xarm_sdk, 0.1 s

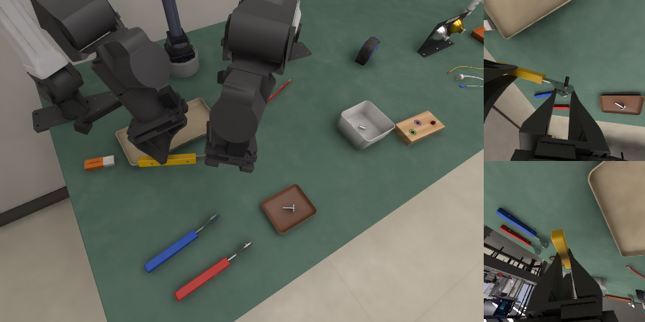R 342 -142 945, 41 31 -86, -89 32 -31, 15. L 385 -39 954, 13 -35 -93, 42 87 -26, 27. Camera 638 -135 1390, -44 26 -86, 42 91 6
right.set_servo_cartesian([342.1, -141.9, 944.9, -160.0, 24.0, -101.2])
right.set_gripper_position(171)
left.set_servo_cartesian([384.7, -38.9, 954.4, -164.1, 15.0, 158.5])
left.set_gripper_position(302)

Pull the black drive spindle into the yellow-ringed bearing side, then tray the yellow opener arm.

right.set_gripper_position(57)
left.set_gripper_position(336)
